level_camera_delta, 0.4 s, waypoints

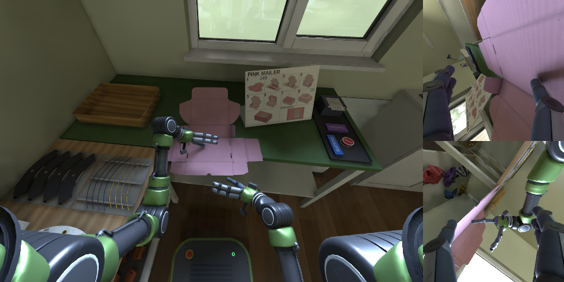R 49 632 267, -86 18 49, -45 -71 -53, 126, tips 0 -75 145, 12 74 147, -12 74 146. L -16 609 464, 89 45 4, -43 80 41, 126, tips 0 76 145, 12 -74 147, -12 -74 147. Base. Head 0 52. Camera 687, 0 79 61, 100 0 0

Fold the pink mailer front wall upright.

R494524526510509509500t500501500i500499500m500499500 L502514498498501500500t500498501 B500500500 E501501
